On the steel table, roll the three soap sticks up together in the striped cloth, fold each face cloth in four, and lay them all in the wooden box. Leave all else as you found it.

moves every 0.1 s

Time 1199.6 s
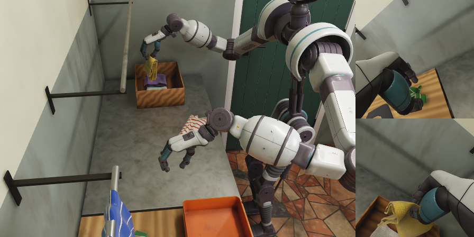C537 R460703674483598498402483491007t520549652i530576654m506577654e590707710 L499702451475597493593525526042t521473653i530411655m506410654e640666408

R499529510500500502500
R499526507500500502500
R499520504500500502500
R499512502
hold
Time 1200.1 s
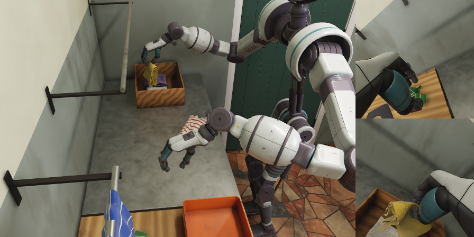C537 R459715678480598498403480490007t520549652i530576654m506577654e596712709 L499702451475597493593525526042t521473653i530411655m506410654e640666408

hold
hold
hold
hold
hold
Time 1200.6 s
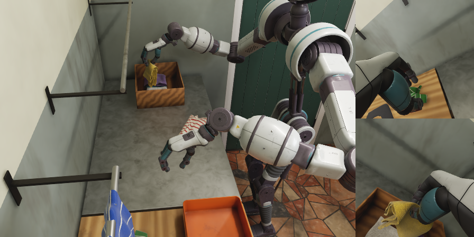C537 R459715678480598498403480490007t520549652i530576654m506577654e596712709 L499702451475597493593525526042t521473653i530411655m506410654e640666408

hold
hold
hold
hold
hold
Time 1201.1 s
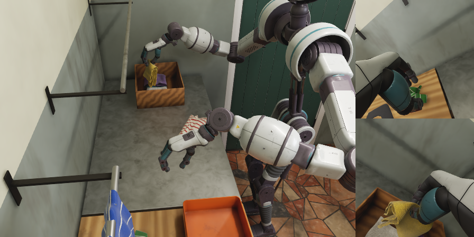C537 R459715678480598498403480490007t520549652i530576654m506577654e596712709 L499702451475597493593525526042t521473653i530411655m506410654e640666408

hold
R499503499
R497506498500500501500
R495510497500500502500
R494512497500500502500
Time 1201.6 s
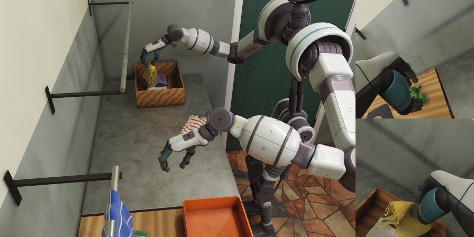C537 R458717677478598498403478490007t520549652i530576654m506577654e597713707 L499702451475597493593525526042t521473653i530411655m506410654e640666408

R493514497500500502500
R492514497500500502500
R492515497500500502500
R491513498500500502500
R492512499500500502500
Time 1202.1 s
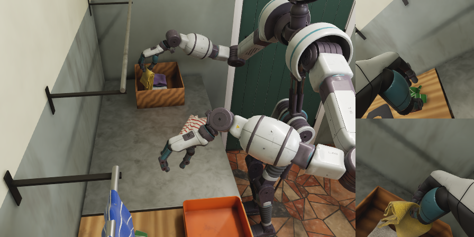C537 R454725676476597498404475490007t520549652i530576654m506577654e596716704 L499702451475597493593525526042t521473653i530411655m506410654e640666408

R492511499
R492512498500500501500
R491511499
R491511499500500501500
R491509499
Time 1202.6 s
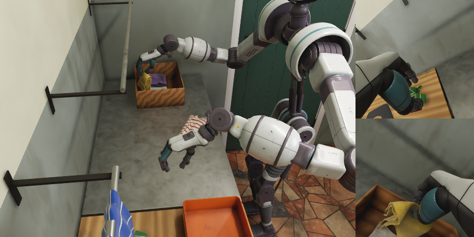C537 R449731675474597498404474490007t520549652i530576654m506577654e595718701 L499702451475597493593525526042t521473653i530411655m506410654e640666408

R493508499
R495505499500500501500
R497503500
hold
hold
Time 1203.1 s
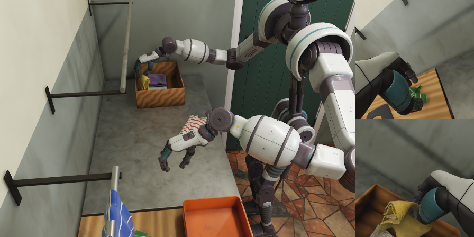C537 R446733675473596498404473490006t520550652i530576654m506577654e593719700 L499702451475597493593525526042t521473653i530411655m506410654e640666408

hold
hold
hold
hold
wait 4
R499503500
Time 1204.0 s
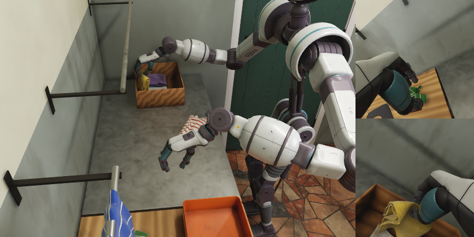C537 R446733675473596498404473490006t520550652i530576654m506577654e593719700 L499702451475597493593525526042t521473653i530411655m506410654e640666408

R497506499
R496507499
R497505500
R502503501
R508500501
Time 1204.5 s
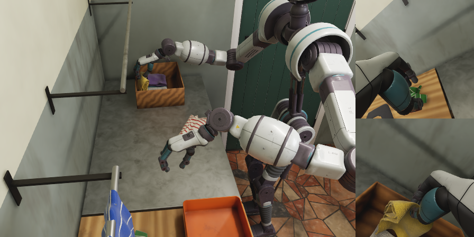C537 R446736675473596498404473490006t520550652i530576654m506577654e593719699 L499702451476597493593525526042t521473653i530411655m506410654e640666408

R513498502
R515498502
R515500501
R515500501
R514501501
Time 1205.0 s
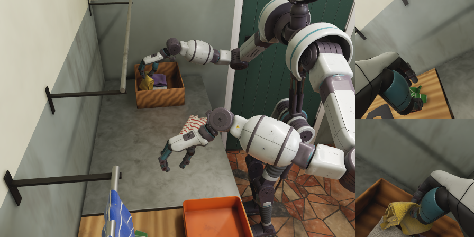C537 R454735676473596498404473490006t520550652i530576654m506577654e600720701 L499702451475597493593525526042t521473653i530411655m506410654e640666408

R513503501500500499500
R512504501500500498500
R512504502500500498500
R512505502500500498500
R512507501500500498500
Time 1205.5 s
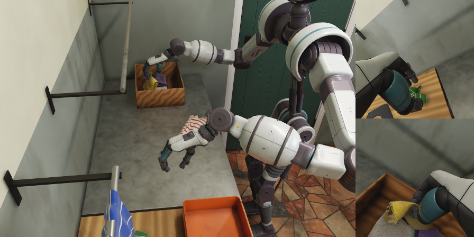C537 R460738676476597498404475490007t520549652i530576654m506577654e606720704 L499702451475597493593525526042t521473653i530411655m506410654e640666408

R511506501500500498500
R511507501500500497500
R510508501500500497500
R510508501500500497500
R510509501500500497500
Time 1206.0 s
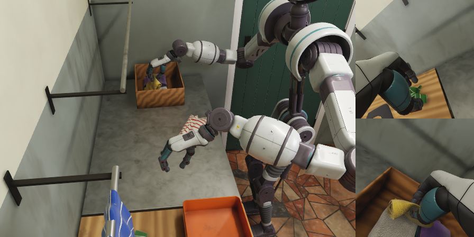C537 R466742677480598498403480490007t520549652i530576654m506577654e610720705 L499702451475597493593525526042t521473653i530411655m506410654e640666408

R510509501
R509510501500500498500
R508510501500500497500
R508510501
R508510500500500498500
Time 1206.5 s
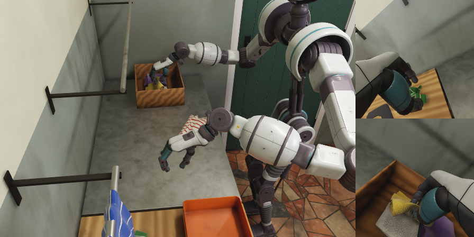C537 R471747677484599498402484490007t520549652i530576654m506576654e614720706 L499702451475597493593525526042t521473653i530411655m506410654e640666408

R508511500501500498500
R507511501501500498500
R507512501500500497500
R507511501
R506511501500500498500
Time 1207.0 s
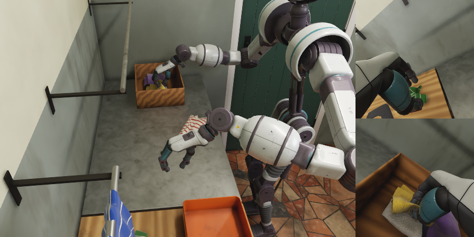C537 R475753678487599498401487490007t520549652i530576654m506576654e617720706 L499702451475597493593525526042t521473653i530411655m506410654e640666408

R506511500
R505509500500500498500
R505508500
R503507501
R503506500501500499500
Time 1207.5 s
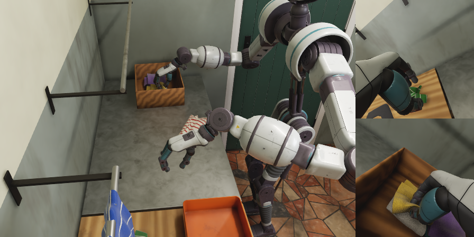C537 R477758678489599499401489490007t520549652i530575654m506576654e619721706 L499702451475597493593525526042t521473653i530411655m506410654e640666408

hold
R500500500
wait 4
Rt503517494i500489497m500495498
Rt502501498i500499499m500502499
Rt501484500i500510500m500510500
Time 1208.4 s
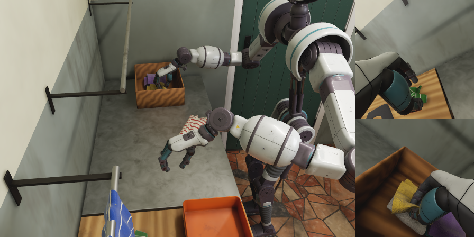C537 R478758678490599499401490490011t521546652i530576654m506578654e619721706 L499702451475597493593525526042t521473653i530411655m506410654e640666408

R501500500t501481501i500512501m500511501
R501500500499500501500t500481501i500512501m500510501
R501500500t500491500i500505500m500504500
R501500500t500498500m500501500
R501499501
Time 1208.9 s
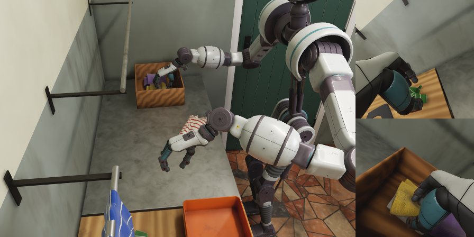C537 R478758678489599498401489490041t521527653i530588654m506589654e620721706 L499702451475597493593525526042t521473653i530411655m506410654e640666408

R501499501
R501499500
R502499500500500501500
R502499500
R502498500
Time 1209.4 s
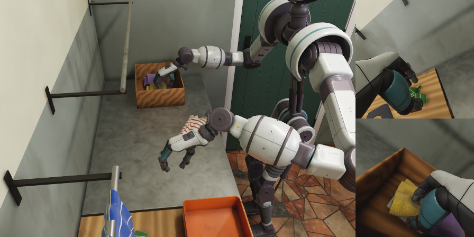C537 R479757678488599498401488490040t521528653i530588654m506589654e621721706 L499702451475597493593525526042t521473653i530411655m506410654e640666408

R503496500
R504494500500500499500
R504492500
R503490501500500499500
R503488501501500498500
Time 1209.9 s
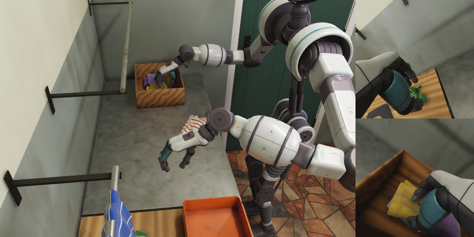C537 R481753678490599499401489490040t521528653i530588654m506589654e622719708 L499702451475597493593525526042t521473653i530411655m506410654e640666408

R500484500e494497502
R498481499500500498500
R497477498
R496473498500500498500
R495472498
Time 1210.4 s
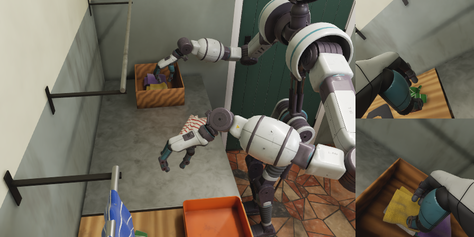C537 R480741678492600499401492490040t521528653i530588654m506589654e617717710 L499702451475597493593525526042t521473653i530411655m506410654e640666408

R494473498500500498500
R494474496500500499500
R494475494
R495479493500500501500
R495483494500500502500
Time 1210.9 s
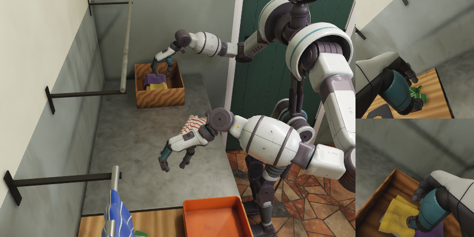C537 R477729675492600499401492490040t521528653i530588654m506589654e610713712 L499702451476597493593525526042t521473653i530411655m506410654e640666408

R497490496
hold
hold
hold
R499500499
R498500497 B499500498
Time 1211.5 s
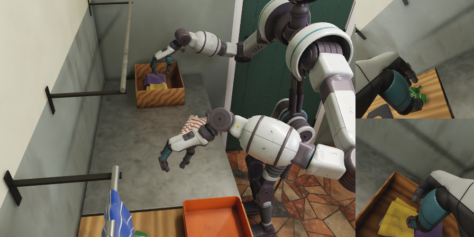C537 R476727674492600499401492490040t521528653i530588654m506589654e608713712 L499702451475597493593525526042t521473653i530411655m506410654e640666408

R496500494500499500500 B499500496
R493500492 B498500493
R491500489500498500500 B497499491
R489501486500498500500 B496499489
R487499484500497500500 B496499487
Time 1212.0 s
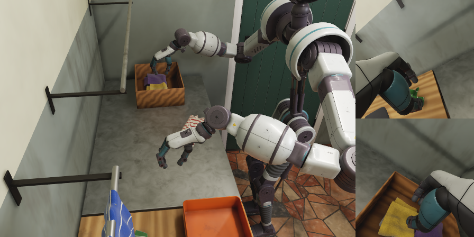C537 R476727674492600499401492490040t521528653i530588654m506589654e608713711 L497702456475597494594525523042t521473653i530411655m506410654e637666408

R486499482500497500500 B495499485
R484500480500497500500 B495499483
R482501477500496500500 B494499481
R480499475500496500500 B494499480
R479499474499496500500 B493499479
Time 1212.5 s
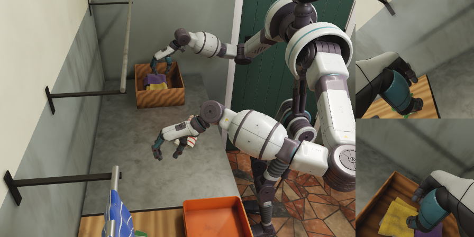C537 R476727674493600500401493490040t521528653i530588654m506589654e608714708 L492702467475597496595525517042t521473653i530411655m506410654e629666409

R479500473499496501500 B493498478
R478500471500495501500 B492498477
R477500471500495501500 B492499476
R476499470500495500500 L500499500500500501500 B492499476
R477500469500495500500 B492498476
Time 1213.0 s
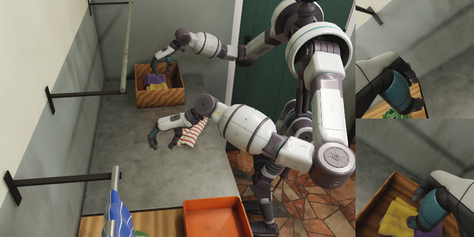C537 R476727674492600499401492490040t521528653i530588654m506589654e609716704 L488702481474597498596526508042t521473653i530411655m506410654e619666412

R476499469500495500500 B492498476
R477500471500495501500 B493499475
R477500472500496501500 B493499476
R478500472500496500500 B493499477
R479499472500496500500 B492498478
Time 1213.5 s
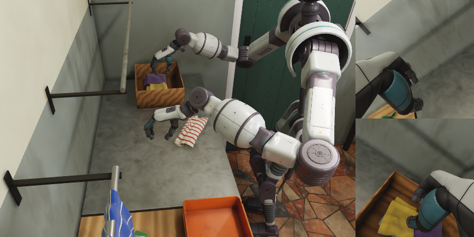C537 R476727675492600499401492491040t521528653i530588654m506589654e610715699 L484702496474597500597526500042t521473653i530411655m506410654e608666415

R480499474500496501500 B493498479
R481500476500496501500 B494499480
R482500479500496500500 B494499482
R483501480500497500500 B494499483
R485500481500497500500 B495499485
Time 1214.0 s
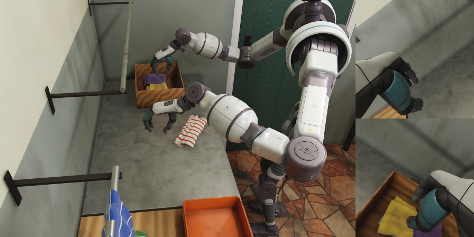C537 R477727675492600499401492491040t521528653i530588654m506589654e611714696 L482702507474597502596526493042t521473653i530411655m506410654e601666419

R488499484500497500500 B496499487
R490499487 B497499489
R492501490500499501500 B497500491
R494501493500499501500 L500501500 B498500493
R496500495500499500500
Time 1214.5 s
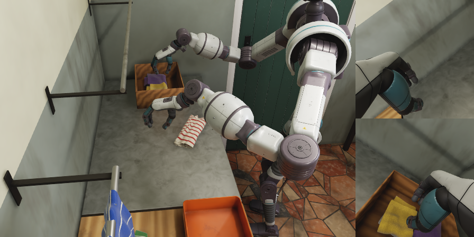C537 R477727676492600500401492491040t521528653i530588654m506589654e613714694 L481702513474597503596526490042t521473653i530411655m506410654e596666421

R498499497 B499500498
hold
hold
hold
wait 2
Lt500501501i500498500
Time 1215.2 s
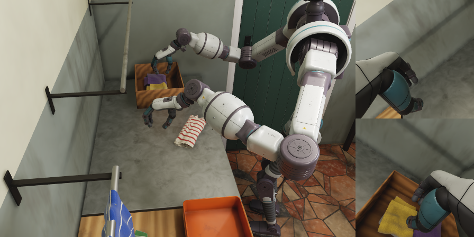C537 R477727676492600499401492491040t521528653i530588654m506589654e613714693 L481702514474597503596526490042t521473653i530411655m506410654e596666421

Lt499514502i500482499m500491500
Lt499538499i500463495m499470498
Lt500556486i500447484m500450489
Lt500552477i500454481m500448481
Lt499530482m500461480
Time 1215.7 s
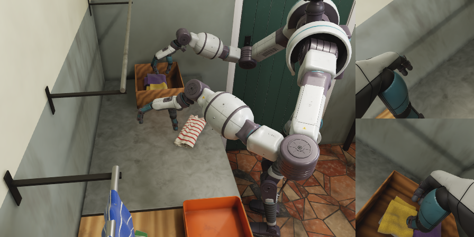C537 R477727676492600499401492491040t521528653i530588654m506589654e613714693 L481702514474597503596526490119t521529643i530356641m506361644e596666421

Lt500515487i500484489
Lm500491494
hold
hold
Lt501499501i500501502m500501500
